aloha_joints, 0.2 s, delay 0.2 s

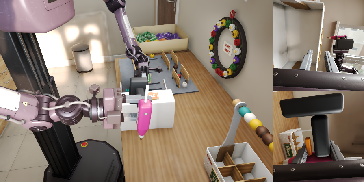R joints 40 75 -104 113 51 -3 -30, 484 -244 291, 91 38 -15, 15 4 99, 50. L joints 35 45 -99 74 24 47 -39, 419 68 151, 25 -97 -8, 4 -8 100, 30. Torso joints 888. Base. Camera 569 -671 656, -20 79 -57, 98 22 -5
[0.615, 0.790, -1.725, 1.299, 0.423, 0.822, -0.684, 0.27, 0.698, 1.315, -1.820, 1.967, 0.892, -0.054, -0.525, 0.45, 0.888, 0.000, 0.000, 0.000]

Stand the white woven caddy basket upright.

[0.532, 0.737, -1.656, 1.208, 0.502, 0.918, -0.663, 0.27, 0.697, 1.315, -1.820, 1.968, 0.894, -0.054, -0.524, 0.43, 0.888, 0.000, 0.000, 0.000]
